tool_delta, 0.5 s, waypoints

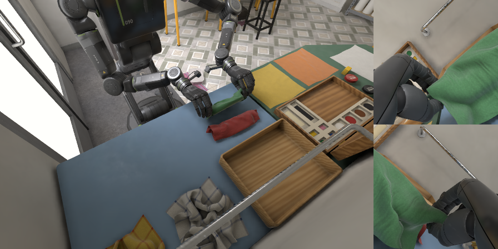R 75 597 475, 39 68 -63, 45 -73 -51, 1, tips 16 41 123, 20 56 125, 4 58 125, -13 53 122, -28 55 109. L 251 596 582, 39 68 -63, -25 73 63, 1, tips 16 -40 123, 21 -56 125, 4 -57 124, -13 -52 122, -28 -54 109. Base. Camera 663, -2 82 57, 100 2 0

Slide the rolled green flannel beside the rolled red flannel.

R503478500501500499499t500506498i500495498m500499500r500500500l500500500 L503523499499500500499t500494498i500505498m500501499r500500500l500500500 B500500500
